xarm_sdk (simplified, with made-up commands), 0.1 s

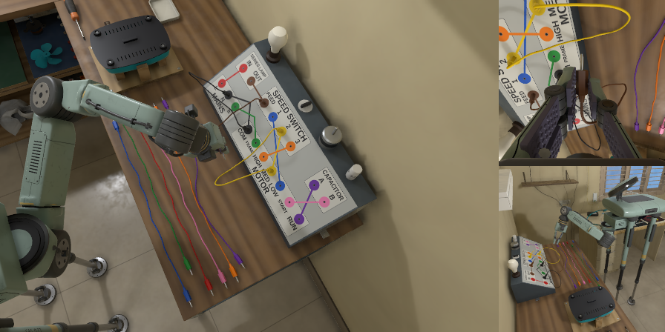R 712 49 209, 43 14 -89, -89 20 -40, 13. Base. Camera 531 -303 1008, 26 31 -91, 88 -46 10
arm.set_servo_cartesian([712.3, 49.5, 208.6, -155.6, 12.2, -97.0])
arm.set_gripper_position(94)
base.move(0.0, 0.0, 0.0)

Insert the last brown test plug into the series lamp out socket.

arm.set_servo_cartesian([742.7, 106.4, 229.6, -150.0, 21.7, -97.3])
arm.set_gripper_position(57)
base.move(-0.1, 0.0, 0.0)
